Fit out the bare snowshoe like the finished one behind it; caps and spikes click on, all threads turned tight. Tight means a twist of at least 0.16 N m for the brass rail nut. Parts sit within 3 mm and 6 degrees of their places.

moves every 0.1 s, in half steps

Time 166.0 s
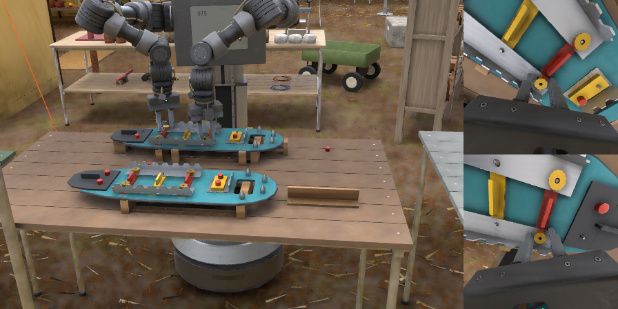C524 R435666689500600500406500467031e387560677 L473666660501600500594499533028e523561674

hold
R503492501500492500500 L503494501500492500500
R503480503500478500500 L502480499500478500500
R501472502500458500500 L502470499498458501500
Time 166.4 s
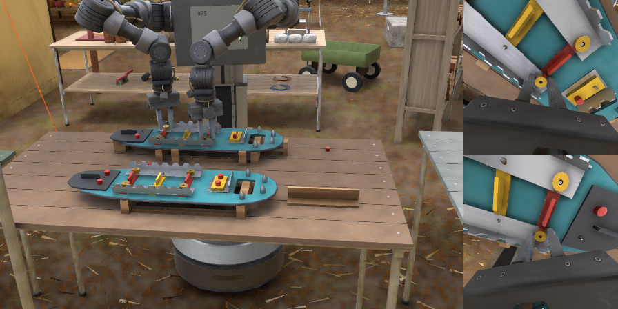C524 R435663689500600500409500458027e387558677 L474663660501600500591499542027e523560674

R500472500500436500500 L500472500500436500500
R500480500500416500500e502480506 L500482500500416500500
R500490500501394502500 L499490498500394500500
R500496500501380502500 L500496500500380500500
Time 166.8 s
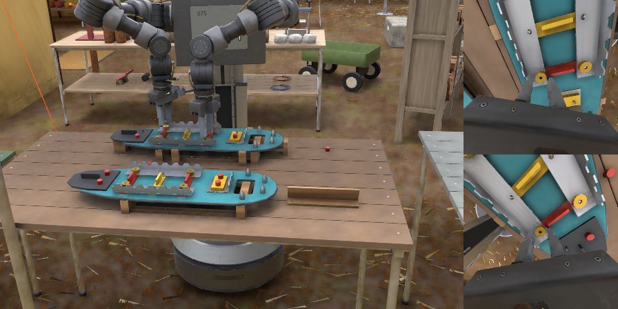C524 R435660689500600500451500413027e387554678 L473660660500600500549500587027e526561673

R500500500500374500500 L500500500500374500500
R500500500500372500500e494504500 L500500500499372498500
R500500500500372500500 L500500500499372498500e505518496
R500500500500372500500 L500500500499374498500e504506499
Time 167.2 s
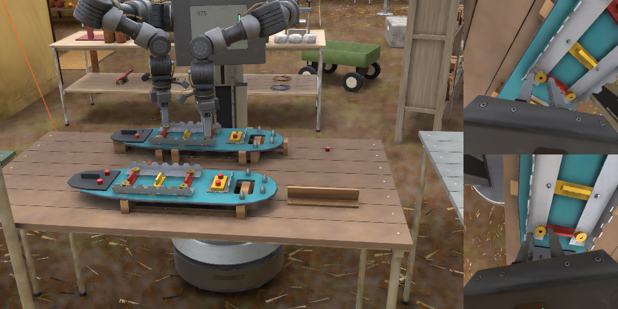C524 R435660689500600500536500407027e386555678 L473660660500600500464500593027e528567671

R500500500500372500500 L501500502498374501500e500500500
R500500500500372500500 L501500502500372500500e502504499
R500500500500372500500 L500500500500372500500e500498500
R501502502500372500500 L500502500499372498500e500500500
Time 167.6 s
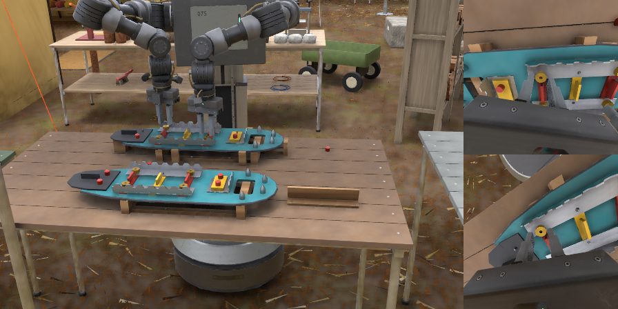C524 R435660689500600500595500468027e385556678 L474660660500600500405500532027e529567671

R500500500500372500500 L500500500499372498500e498498501
R500500500500372500500 L499500503500372500500e498500501
R500498500500372500500 L500500500500372500500e502500499
R501498502500372500500 L500498500500372500500e498498501
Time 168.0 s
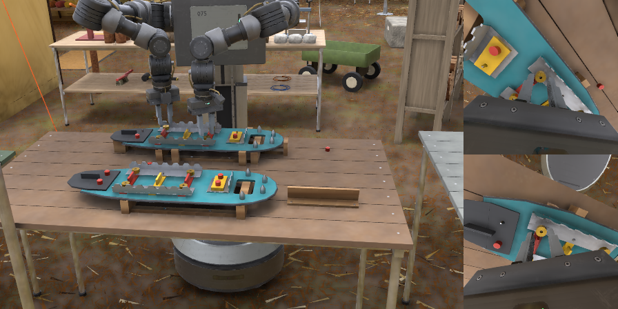C524 R435660689500600500585500552027e385557678 L473660660500600500415500448027e529567671

R501500502500372500500 L502500499499372498500e502500499
R500502500500372500500 L500500500499372498500e498498501
R500500500500372500500 L500500500500372500500e500502500
R500500500500372500500 L500500500500370500500e502500499
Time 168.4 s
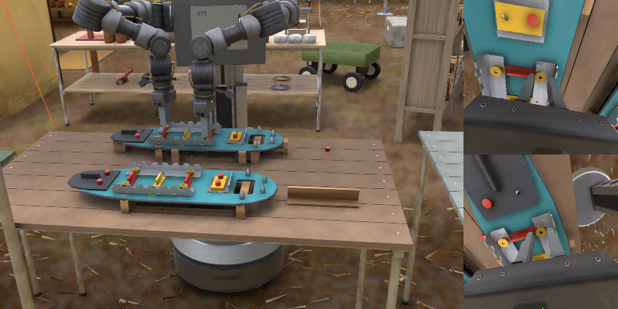C524 R435660689500600500513500599027e385558678 L473660660500600500487500401027e528567671

R500500500500372500500 L501502502500372500500e500500500
R502504499500378500500 L501504502500378500500
R500510500500392500500 L500510500500392500500e501514497
R500518500500412500500 L500516500500412500500e496506501
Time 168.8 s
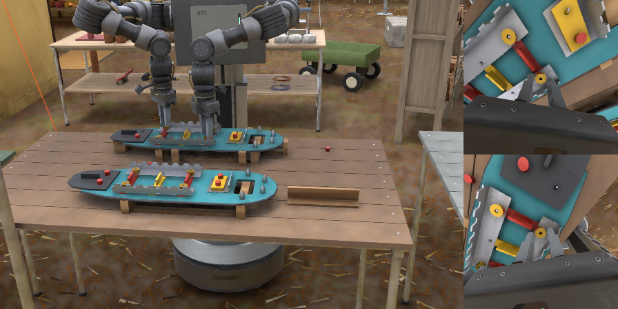C524 R435661689500600500439500579027e384560678 L474661660500600500561500421027e529569671

R500524500500434500500 L500522500499434498500e494510500
R501524502500456500473 L501524502500456500473e496520501
R500512500500478500500 L500512500500478500500
hold
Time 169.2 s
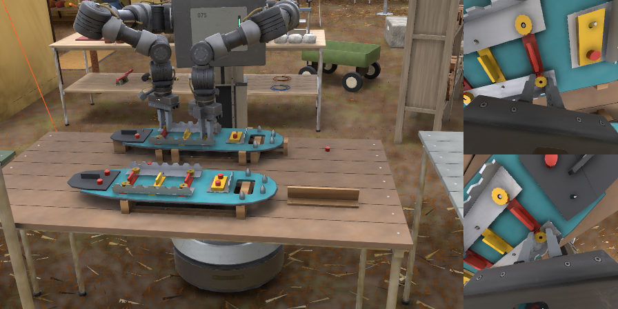C524 R435665689500600500420500560022e384564677 L473664660500600500580500440021e528571671

hold
R500500500500518500500e503492497 L501504502500518500500
R500500500500564500500 L501504502500564500500
R500500500500604500500 L501504502502606499500
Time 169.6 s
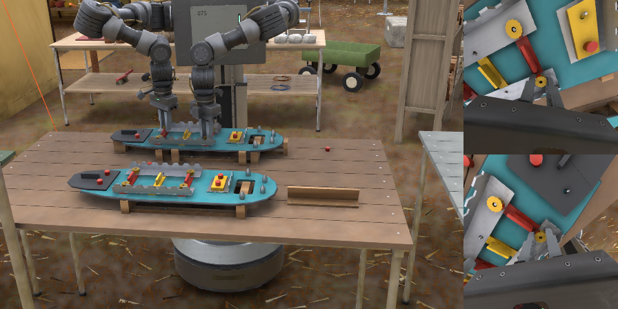C524 R435665689500600500439500579021e385563677 L473665660500600500562500422021e528569671

R500500500500624500500 L503506501502626499500
R500502500500628500500e502498499 L502506499500632500500
R499502498500630500500 L502506499500632500500
R499502498500630500500 L502506499500632500500
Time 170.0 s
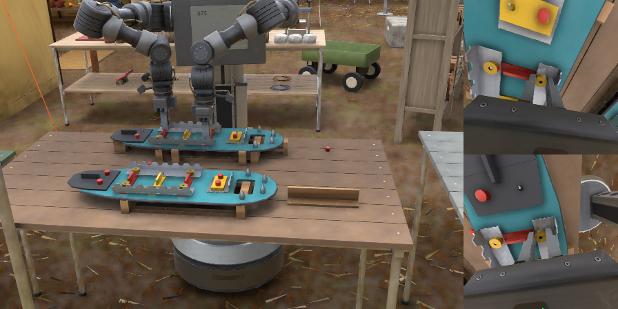C524 R435665690500600500522500598021e385563677 L473665660500600500479500402021e525564672

R499502498500630500500e504496499 L502506499500630500500e491486505
R499502498500628500500 L502506499500630500500e496498501
R499502498500628500500 L502506499500632500500e500504500
R499502498500628500500 L502506499500632500500e500502500
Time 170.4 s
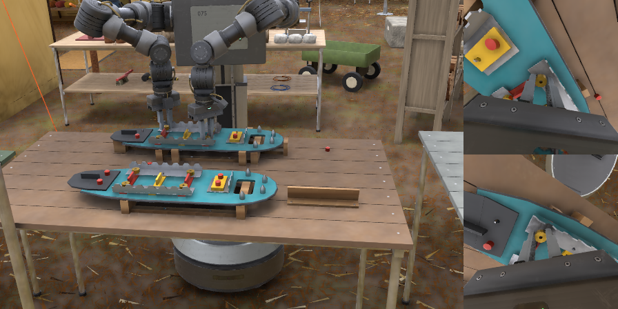C524 R435665690500600500589500545021e385562677 L473665660500600500411500454021e524562673

R499502498500628500500 L501506497500630500500e502502499
R499502498500628500500 L501506497500630500500e499508498
R499502498500628500500 L501506497500630500500e499510498
R499502498500628500500 L501506497500630500500e500502500
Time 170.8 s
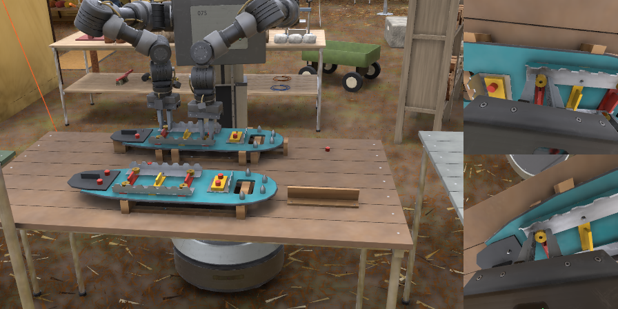C524 R435665690500600500592500460021e386562677 L474665660500600500408500539021e524562673

R499502498500628500500 L499506498500632500500e500502500
R499502498500628500500 L499506498502632499500e502504499
R497502499500630500500 L499506498502632499500e502502499
R497502499500628500500 L499506498500630500500e502502499
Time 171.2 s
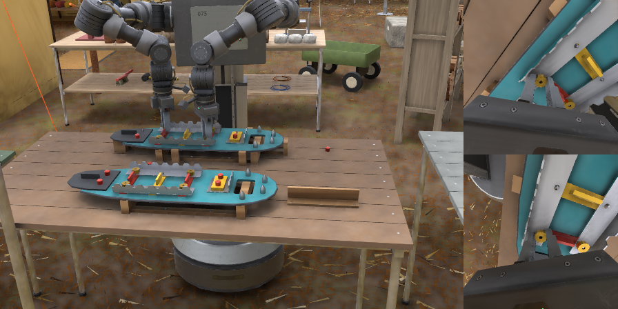C524 R435665690500600500527500404021e386562677 L474665660500600500472500596021e524562673

R497502499500628500500 L499506498500630500500e502500499
R497502499500628500500 L500506500500630500500e498498501
R497502499500630500500 L500506500500632500500e500502500
R497502499500616500500 L500506500502620499500e502502499
